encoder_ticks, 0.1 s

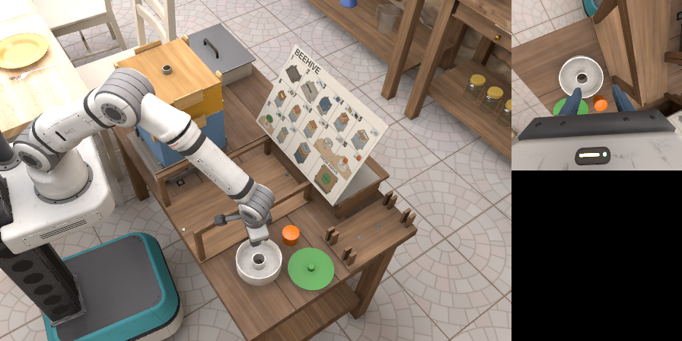R joints 44 44 92 13 52 -46, 489 -364 162, 4 22 -98, 12 97 22, 58. Torso joints 520. Base. Camera 226 -966 1288, 25 56 -79, 91 -42 0
2553,2552,3095,2200,2638,1523,58,520,0,0,2048

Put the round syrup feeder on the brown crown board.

2529,2588,3108,2109,2517,1598,58,520,0,0,2048
